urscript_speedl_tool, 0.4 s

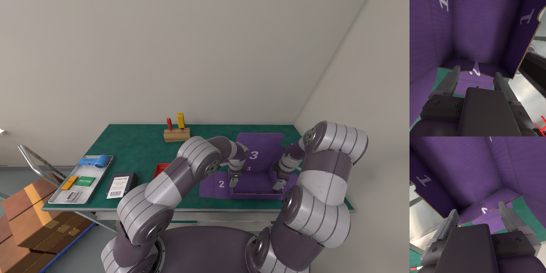R 382 670 364, 1 100 2, 34 -2 94, 94. L 144 664 372, 1 100 4, -5 4 -100, 79. Base. Head 1 44. Camera 761, 0 70 72, 100 0 0

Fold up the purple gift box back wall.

speedl(in_tool([0.000, 0.001, 0.000, 0.00, 0.00, 0.00]), a=5) # right
rq_move(0) # right
speedl(in_tool([0.000, -0.002, 0.014, -0.10, 0.01, 0.00]), a=5) # left
rq_move(38) # left
set_base([0.000, 0.000, 0.000])
set_head([0.00, 0.00])
